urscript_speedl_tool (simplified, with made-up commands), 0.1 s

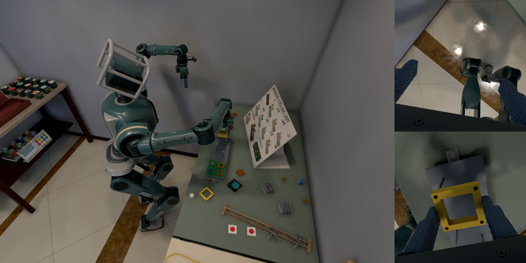R 135 893 918, 1 100 -1, 97 -1 -25, 56. L -106 731 1239, 0 100 0, 27 0 -96, 110. Base. Camera 1011, -2 69 72, 100 2 0

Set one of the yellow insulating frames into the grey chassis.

right: speedl(in_tool([-0.006, 0.000, 0.026, 0.00, 0.00, 0.00]), a=5)
right: rq_move(148)
left: speedl(in_tool([0.000, 0.000, 0.000, 0.00, 0.00, 0.00]), a=5)
left: rq_move(0)
set_base([0.000, 0.000, 0.00])
